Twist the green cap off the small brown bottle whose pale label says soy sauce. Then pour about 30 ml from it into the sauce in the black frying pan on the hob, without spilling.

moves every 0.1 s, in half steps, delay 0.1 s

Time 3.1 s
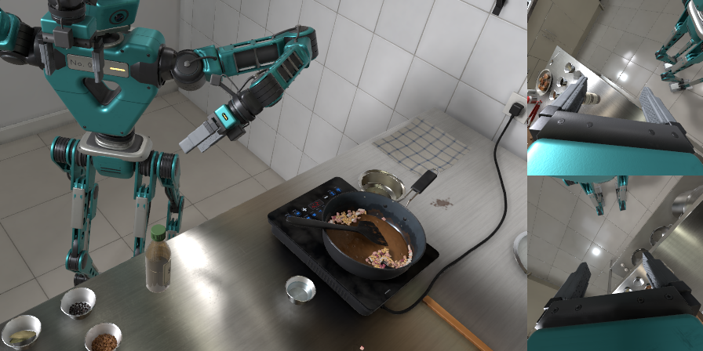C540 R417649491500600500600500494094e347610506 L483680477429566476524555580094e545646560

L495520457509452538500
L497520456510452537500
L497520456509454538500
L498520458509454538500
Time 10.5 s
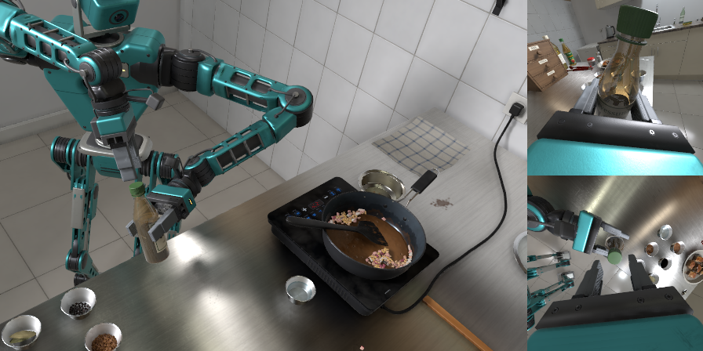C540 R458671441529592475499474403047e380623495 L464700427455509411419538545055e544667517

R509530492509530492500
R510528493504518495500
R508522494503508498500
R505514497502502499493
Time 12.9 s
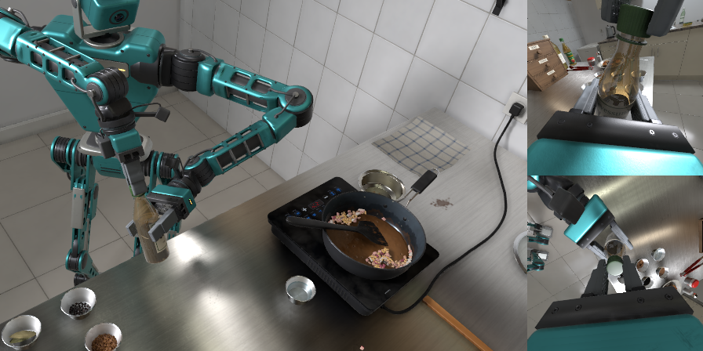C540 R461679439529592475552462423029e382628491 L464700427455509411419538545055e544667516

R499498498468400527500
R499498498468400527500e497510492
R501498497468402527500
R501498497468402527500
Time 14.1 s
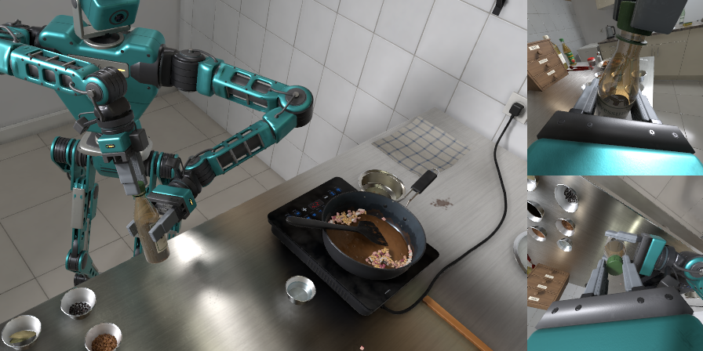C540 R460679439529592476509523597029e379637486 L464700427455509411419538545055e544667517

R503496501466400525500
R503498501466400525500
R503498501466400525500e498504497
R503498501466400525500
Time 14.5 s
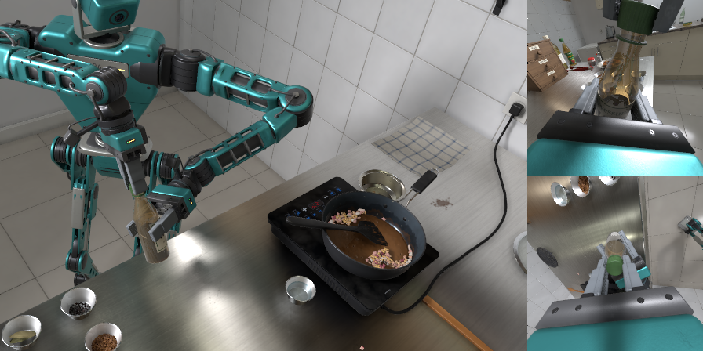C540 R460679439529592475436538567029e379639485 L464699427455509411419538545055e544667517

R503498501466400525500
R503500501468400527500e499504498
R503498501468400527500
R501496502469400526500
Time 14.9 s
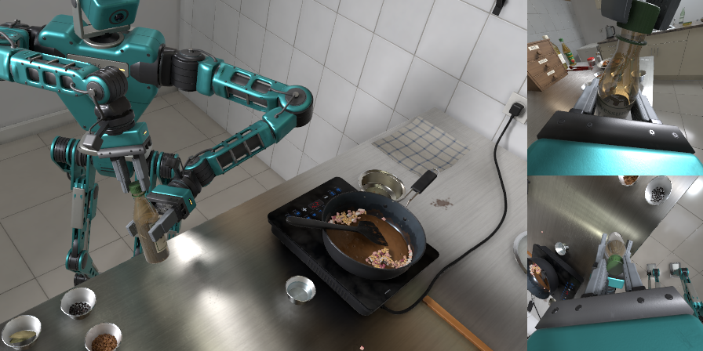C540 R460679439529592475404528494029e379640484 L464700427455509411419538545055e544667517

R498496501471402525500e496504498
R498496501473418521500
R499496503480440516500
R498498501490468510500
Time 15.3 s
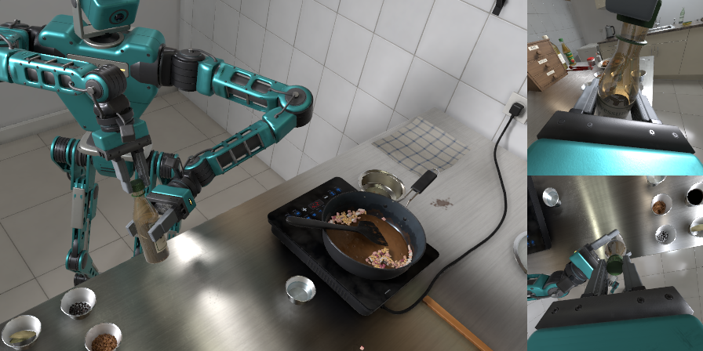C540 R460678439530592474427505432029e378641484 L464700427455509411419538545055e544667516

R500500500
R500500500500498500500
hold
hold
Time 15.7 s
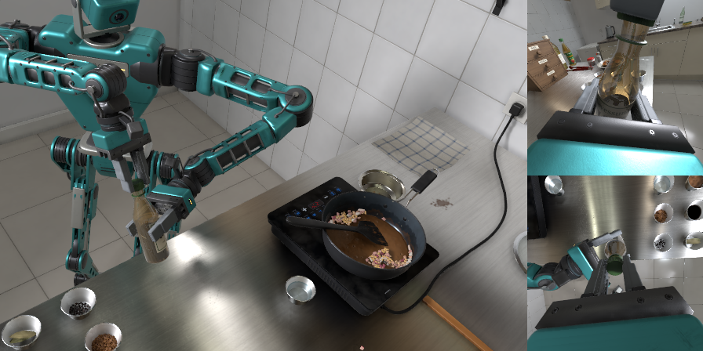C540 R460677439530592475434501425029e378641484 L464700427455509411419538545055e544667516

R497492502
R492482506
R485472510501502502500
R476468511 L500500500500498500500
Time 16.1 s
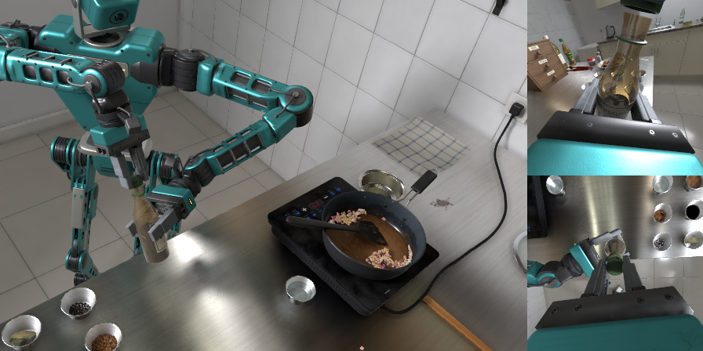C540 R459675440530592475433501425029e378640484 L464700427455509411419538545055e544667516

R465484509502504503500 L508498497501494504500
R455510504505508504500e462492497 L516496492498490508500
R458544495506512505500 L530492484497482517500
R467568486507512507500 L543490478497474524500
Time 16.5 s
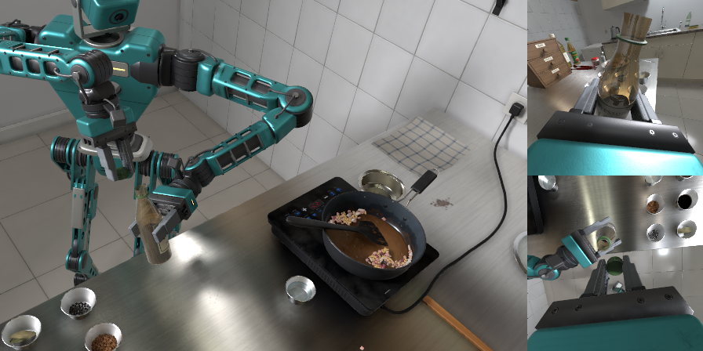C540 R451674441526593476430501429029e371637484 L467699426460507409415534540055e544667516

R484588477507510507500 L557488473496468529500
R498596472506510505500 L565488470494462533500
R507600471505510507500e529546490 L566488469494460533500
R507598468505510507500e533546495 L566488469494460533500
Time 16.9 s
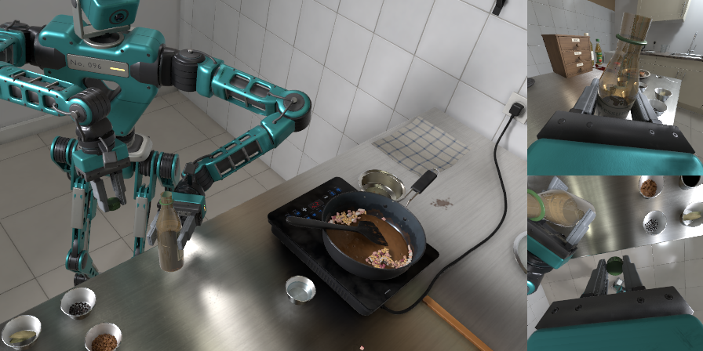C540 R448694436520596479424501435029e371646481 L479697420484496401402514515055e543669515

R507596471505508504500e534550494 L568490473495462535500
R508596473505508504500 L568490473495462535500
R509590474502508503500 L571490476495460535500
R507582478 L572490478495460535500
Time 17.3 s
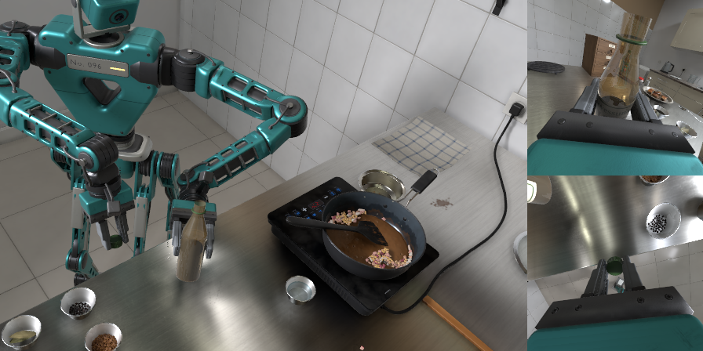C540 R450715430514597482420501440029e379657479 L495694414515492402402487486055e541671510

R508570483501502502500 L577490481495460535500
R507560488 L578488483494462533500e493494486
R507548493 L582490485495462535500
R504534495e509514506 L581490488495460535500
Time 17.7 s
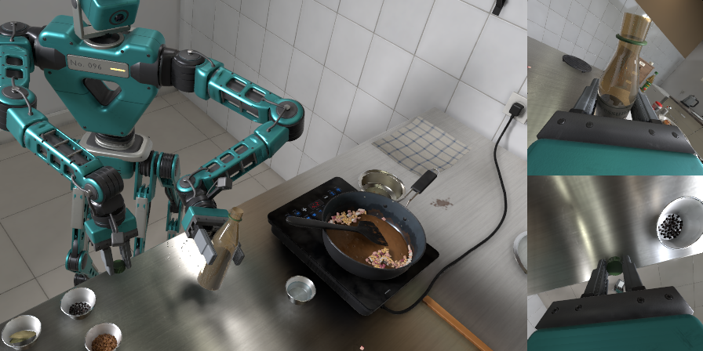C540 R452731426513598482419500441029e386668481 L512692410545496411417461460055e538671506

R501518497 L581490491495460535500
R500508500500500500511 L581490491495462535500
L578492490495462535500
R500502500500500500522 L577492489494460533500
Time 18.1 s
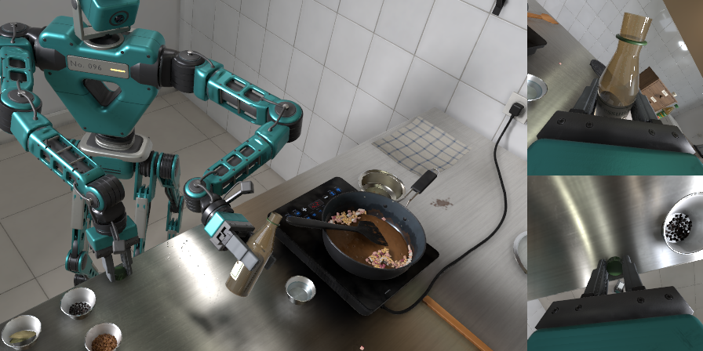C540 R452734426513598482419500441032e388670481 L531691408569509428447440441055e537670504

L576492491494460533500e484488477
L578494493493462536500
L580496504493462536500
R498496501500500500507 L581502512495462535500
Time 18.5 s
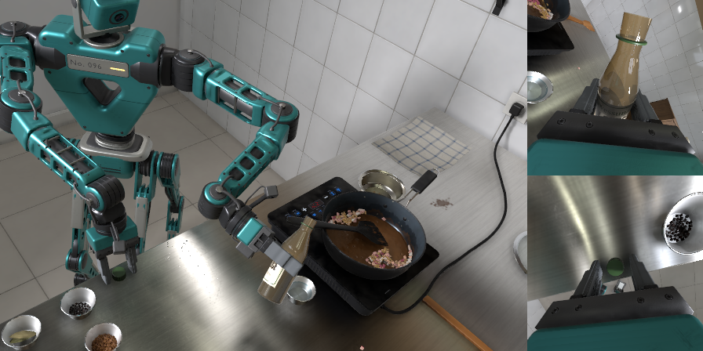C540 R452734426513598482419500441051e388670481 L548689406583527451484427433055e534669500

R498488501 L586504526494462533500
R496476505499500498507 L589506538494462533500
R492462513 L590510547494462533500
R485450520500500500506 L586510548494464533500
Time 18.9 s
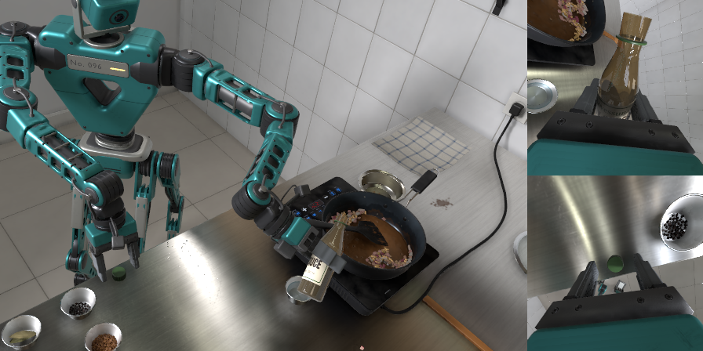C540 R451731427514597482419500441065e386669481 L567691413584548474524426438055e533668499

R475444534 L570510539490472528500
R468444549500500500506 L552510527487478523500
R459448557 L531510513482486517500
R455450562501500502503 L514510503479494512500
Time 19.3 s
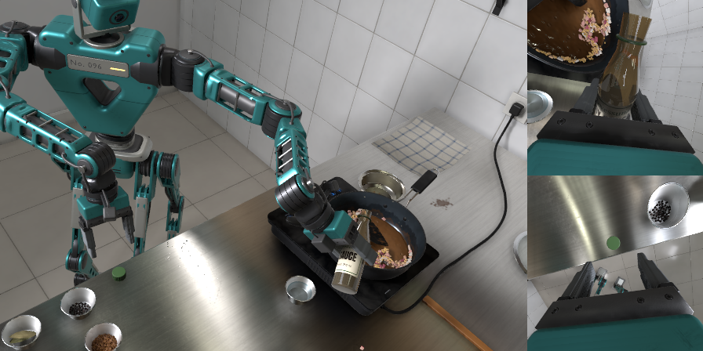C540 R445719435514597481419500441077e374659478 L582694420576564486551429451055e534668500

R455452562e436454505 L502508496478498510500
R459458557e445458508 L498504494480500506500
R469468543 L498504497486500505500
R480480528 L498504497492500503500
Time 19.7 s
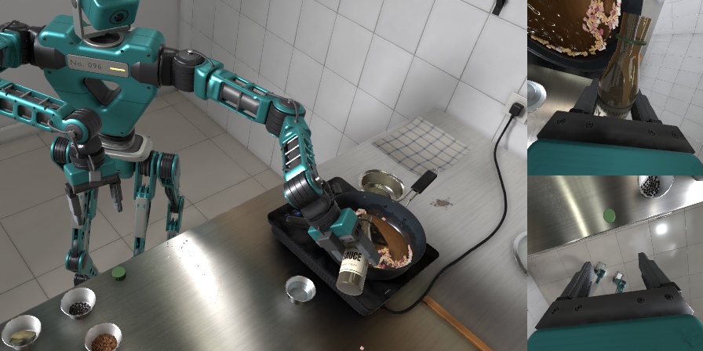C540 R436709448513597481419499441080e360650479 L583696420572566478556426463055e537669504

R492490513 L499500498496500501500
L499498498
hold
hold
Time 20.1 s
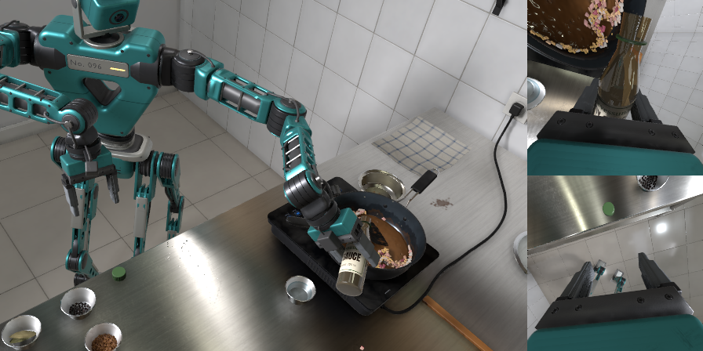C540 R434707450513597481419500441080e356647480 L582696419572566476557425465055e538669505

hold
hold
hold
hold
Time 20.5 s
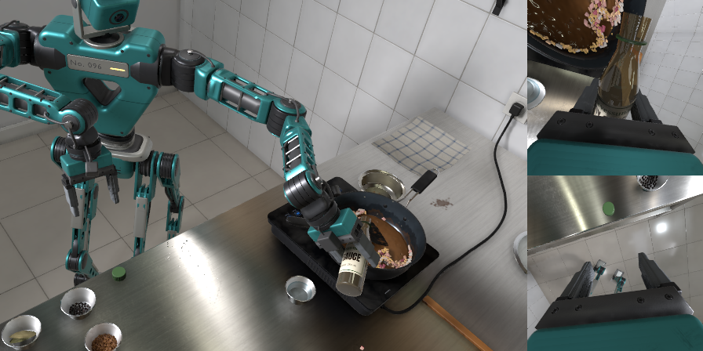C540 R434707450513597482419500441080e356648480 L582696419572565476557425465055e538669505

hold
hold
hold
hold
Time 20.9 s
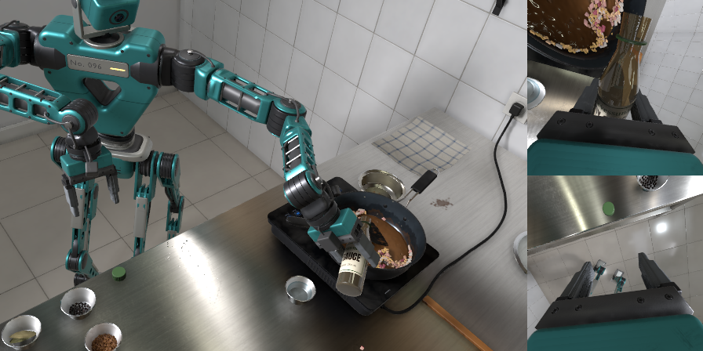C540 R435707450513597482419500441080e356648480 L582696419572565476557425465055e538669505

hold
hold
hold
hold
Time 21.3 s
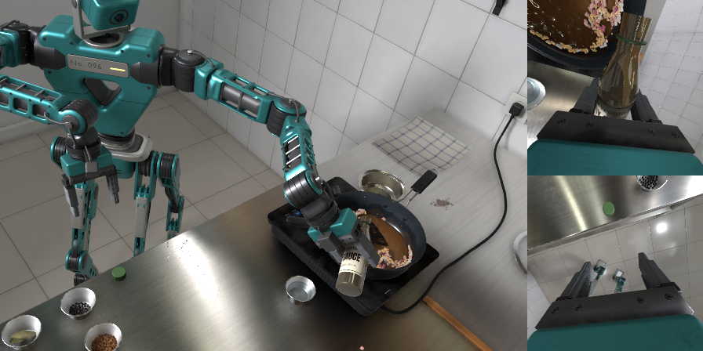C540 R435707450513597482419500441080e356648480 L582696419572565476557425465055e538669505

hold
hold
hold
hold
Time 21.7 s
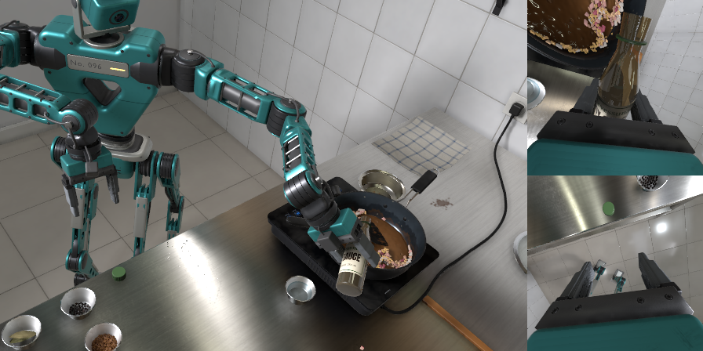C540 R435707450513597482419500441080e356648480 L582696419572565476557425465055e538669505

hold
hold
hold
hold
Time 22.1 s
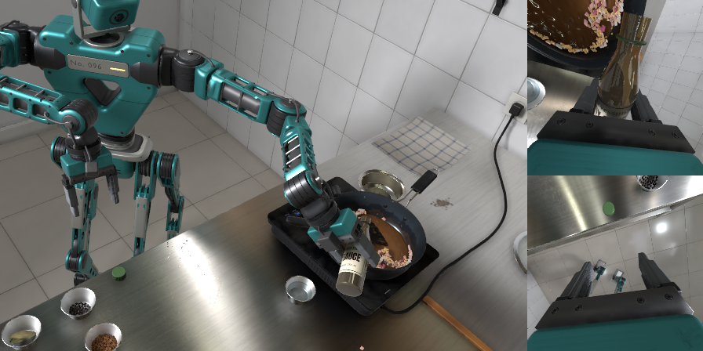C540 R435707450513597482419500441080e356648480 L582696419572565476557425465055e538669505

hold
hold
hold
hold
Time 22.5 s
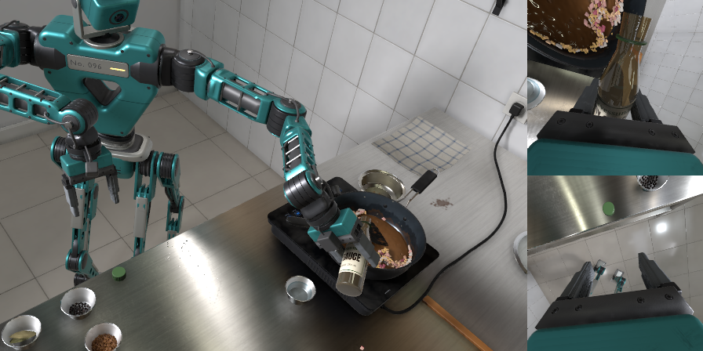C540 R435707450513597482419500441080e356648480 L582696419572565476557425465055e538669505

hold
hold
hold
hold
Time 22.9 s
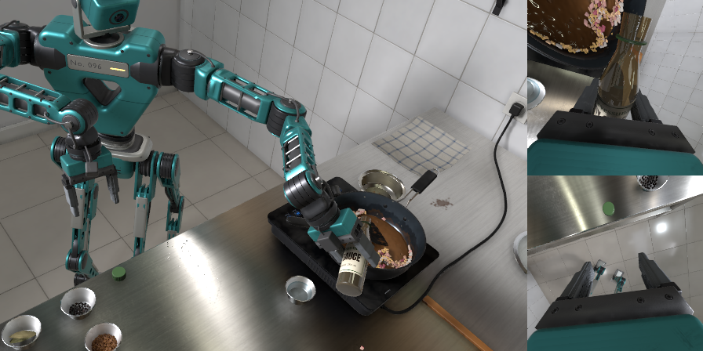C540 R435707450513597482419500441080e356648480 L582696419572565476557425465055e538669505

hold
hold
hold
hold
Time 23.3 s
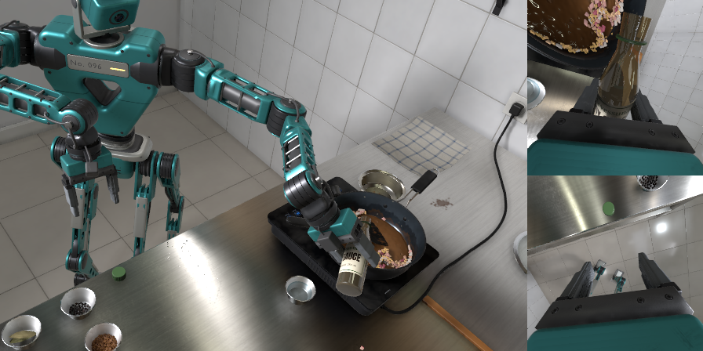C540 R435707450513597482419500441080e356648480 L582696419572565476557425465055e538669505

hold
hold
hold
hold
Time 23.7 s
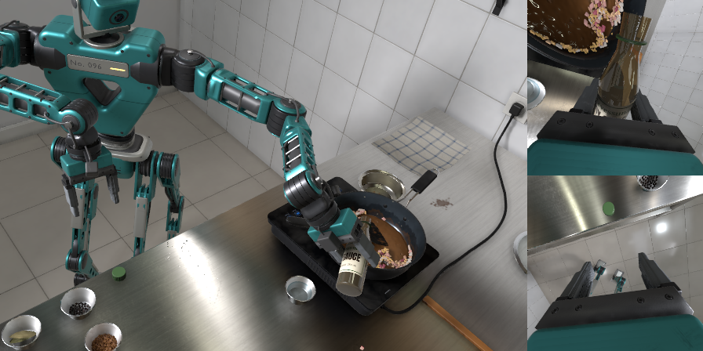C540 R435707450513597482419500441080e356648480 L582696419572565476557425465055e538669505

hold
hold
L500500500494500502500
L499502498489500502500e509498513
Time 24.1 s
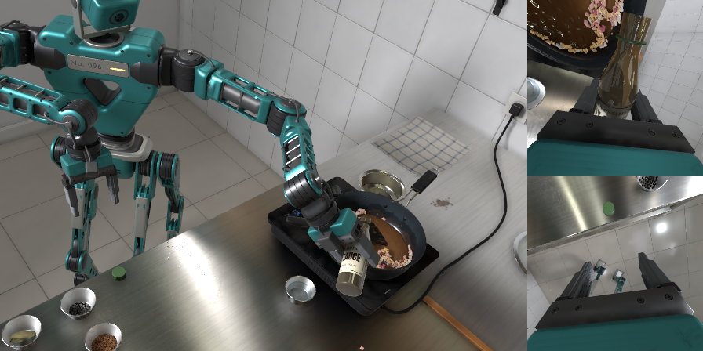C540 R435707450513597482419500441080e356648480 L582696419571565475557425466055e538669505

L499504498488500503500
L499504498487500506500
L499500498487500506500
L499494498488500503500
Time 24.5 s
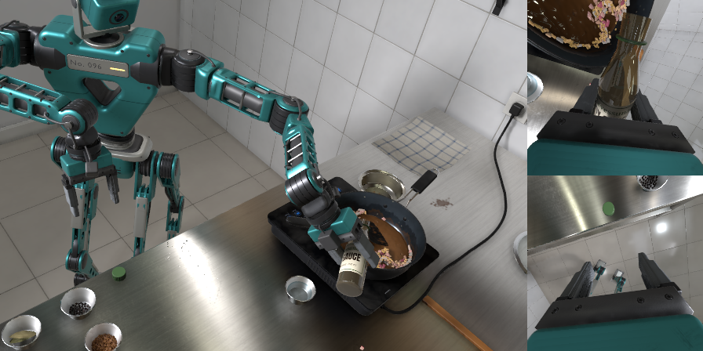C540 R435707450513597482419500441080e356648480 L582697419569565469559424473055e540669508

L499492498488500503500
L499492498489500502500
L499492498492500503500
R498500501 L500494500496500501500
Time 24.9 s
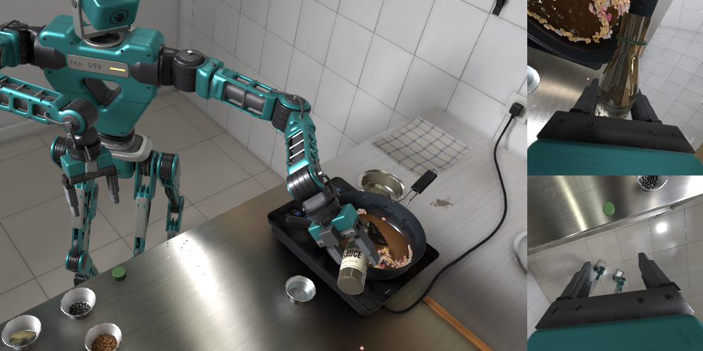C540 R435707450513597482419500441080e356648480 L582696418568564464561423479055e541669511

L500496500497500499500
L500496500497500499500
hold
L498498501498500501500
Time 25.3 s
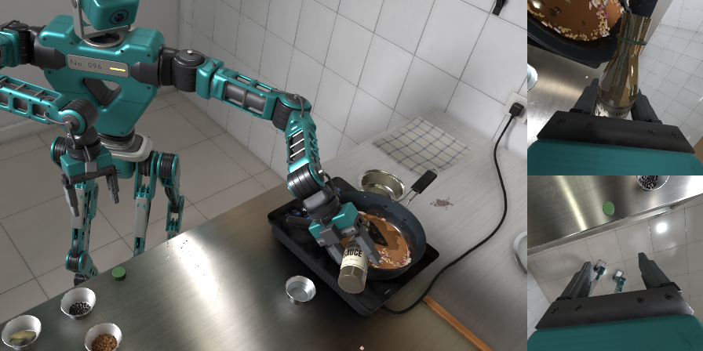C540 R434707450513597482419500441080e356648480 L582695418568563462561423481055e541669512

L498498501
L500498500498500501500
hold
L500498500
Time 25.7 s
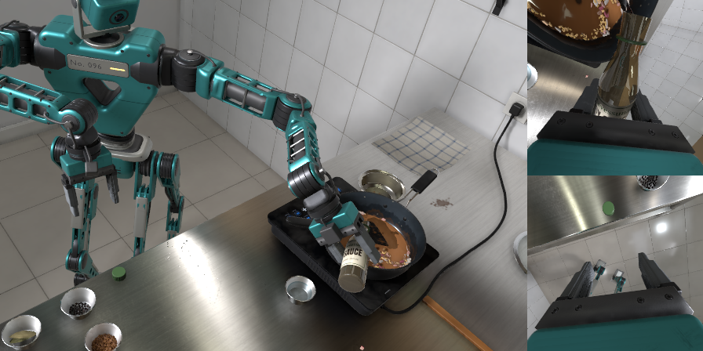C540 R434707450513597482419500441080e356648480 L582695418567563462562423482055e542669512

hold
L500496500498500501500
hold
L498498501497500499500
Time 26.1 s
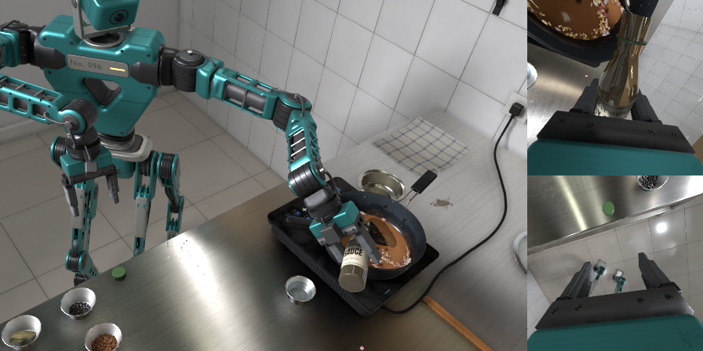C540 R434707450513597482419500441080e356648480 L582694418567563461562424482055e542669512

L498498501
L500498500
hold
L500498500498500501500
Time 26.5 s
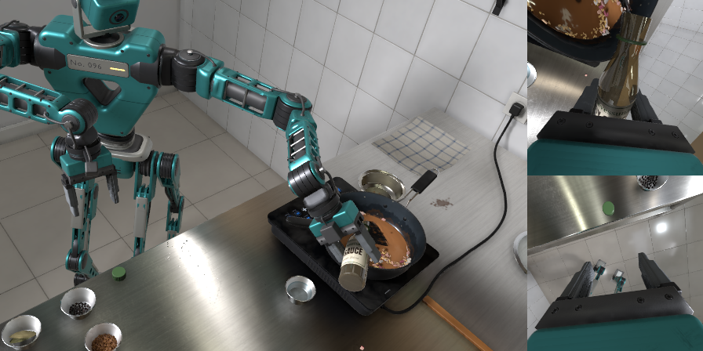C540 R434707450513597482419500441080e356648480 L582694418567563461562423483055e542669513

hold
hold
L500504500504500499500
L498508501512500497500
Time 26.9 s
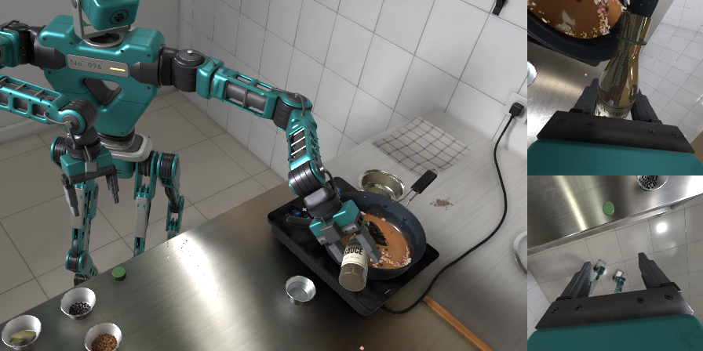C540 R434707450513597482419500441080e356648480 L582694418567563461562423483055e542669513

L499512503518500495500
L501512504523500491500
L501502504528500491500
L502492506528500491500
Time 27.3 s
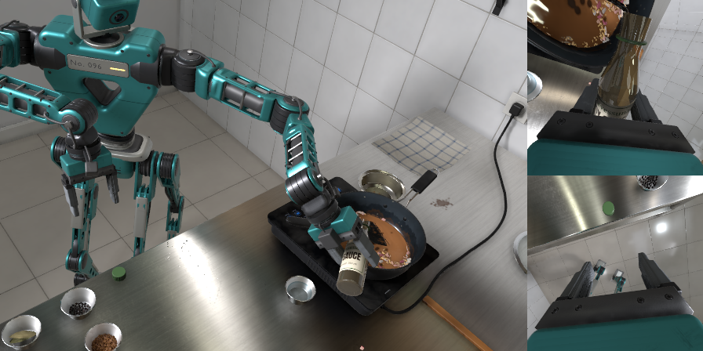C540 R434707450513597481419500441080e356648480 L582697419570565471558424471055e540669509

L502488506528500491500
L503488508526500492500
L500490507520500494500
L502492506514500495500
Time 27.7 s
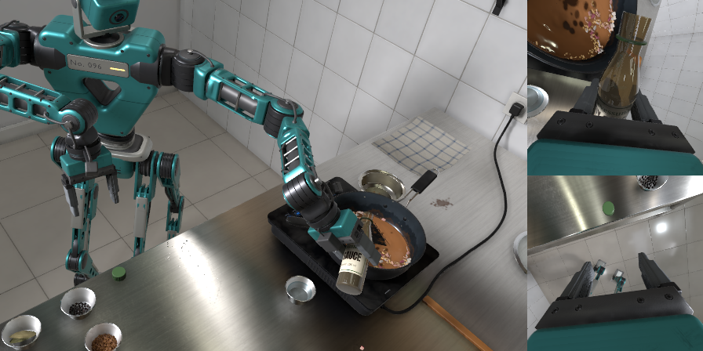C540 R434707450513597481419500441080e356648480 L583695420574566484554428456055e536668502

hold
L500498500502500499500
L498500501
hold
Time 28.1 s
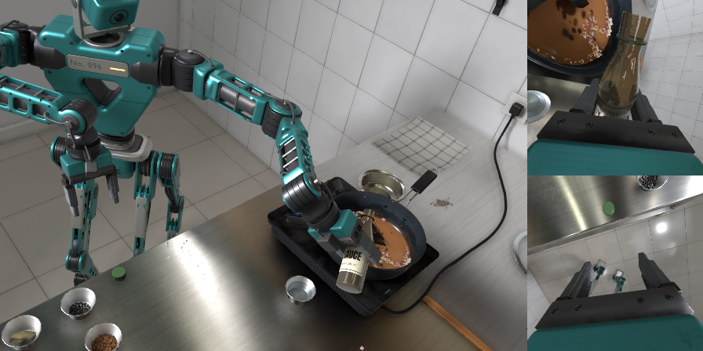C540 R434707450513597481419500441080e356648480 L583694421575565487553430452055e534667501

hold
hold
L488494493499506496500
L475488485502512492500
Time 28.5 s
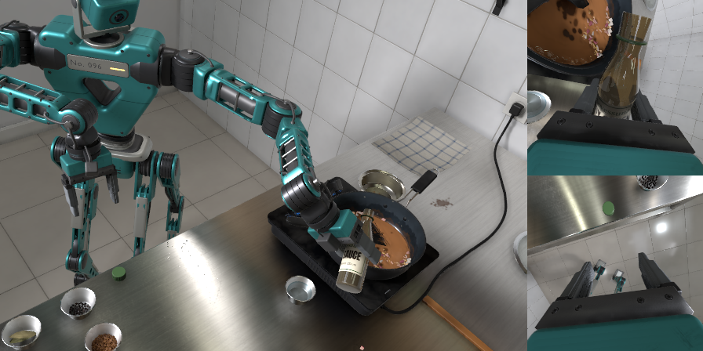C540 R434707450513597482419500441080e356648480 L583694421575565487552429452055e535668501

L455478473501522484500e503492505
L435468462500532478500e505490507
L419466459501540473500
L407468459503546469500
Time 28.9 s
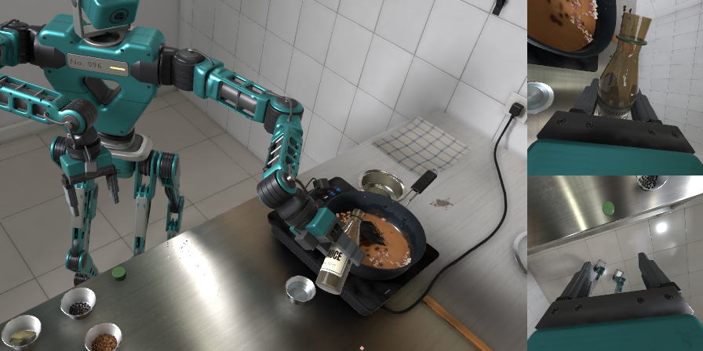C540 R434707450513597482419500441080e356647479 L571689414579554472531424443055e535666502

L401476466504548466500
L401488476504548466500
L402500484502548467500
L401508493502548467500
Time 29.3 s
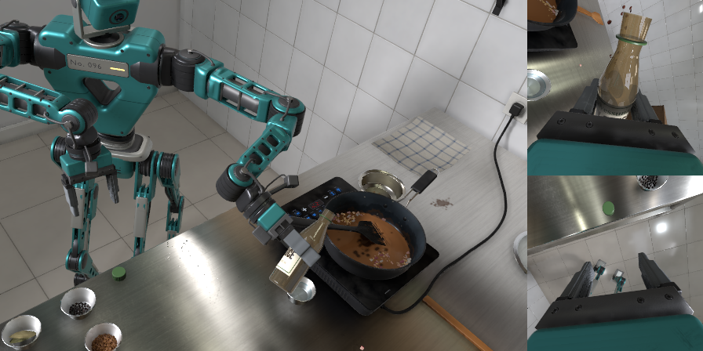C540 R434707450513597482419500441080e356647480 L549684407575535444489423437055e537667504

L398510497502548467500e512504514
L398512497504548466500e508500512
L401512500504548466500
L403516503503548469500
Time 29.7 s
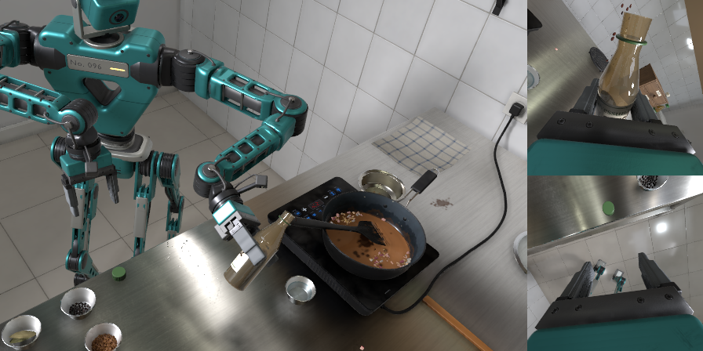C540 R434707450513597482419500441080e356648480 L526687406557518420447433447055e539669508

L408522507503548469500
L413524511502548467500
L417528513504548466500
L420530518504548466500
